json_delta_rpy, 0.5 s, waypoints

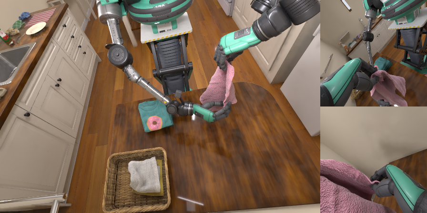R 504 199 983, -32 95 -1, 95 32 1, 0, tips 15 47 121, 24 55 125, 4 55 125, -13 49 122, -28 51 109. L 446 189 1157, -5 -10 -99, 35 93 -11, 0, tips 21 -44 122, 22 -59 127, 4 -52 125, -13 -48 122, -27 -50 109. Base. Camera 853 16 1556, -56 -13 -82, 7 98 -20

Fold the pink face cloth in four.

{"right": {"position": {"x": 0.5, "y": 0.0, "z": -0.5}, "rotation": {"roll": -0.2, "pitch": -0.3, "yaw": -0.3}, "thumb": {"thumb_x": 5.4, "thumb_y": 26.5, "thumb_z": -15.3}, "index": {"index_x": -4.7, "index_y": -18.6, "index_z": -8.4}, "middle": {"middle_x": 1.1, "middle_y": -10.4, "middle_z": -4.7}, "ring": {"ring_x": 0.0, "ring_y": -0.1, "ring_z": 0.0}, "little": {"little_x": 0.5, "little_y": 0.7, "little_z": 0.0}}, "left": {"position": {"x": 0.2, "y": -0.8, "z": 0.1}, "thumb": {"thumb_x": -0.7, "thumb_y": -29.8, "thumb_z": -17.0}, "index": {"index_x": -3.2, "index_y": 24.6, "index_z": -11.1}, "middle": {"middle_x": 0.9, "middle_y": 9.0, "middle_z": -5.0}, "ring": {"ring_x": 0.0, "ring_y": -1.3, "ring_z": 0.0}, "little": {"little_x": -0.4, "little_y": -1.4, "little_z": 0.0}}}
